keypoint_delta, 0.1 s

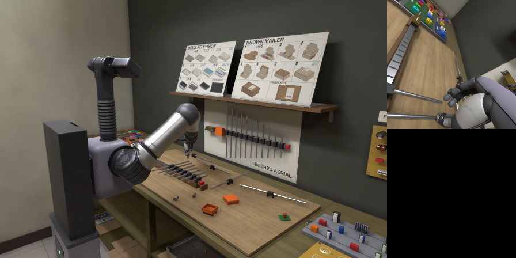R -32 465 1398, -1 100 8, -8 -8 99, 20, tips 13 23 105, 20 56 106, 5 56 105, -8 34 56. Base. Camera 572, 0 22 98, 100 0 0

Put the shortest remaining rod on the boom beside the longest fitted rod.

R554499513492501492522502498t500499501i500500500m500500500r500500500 B500500500
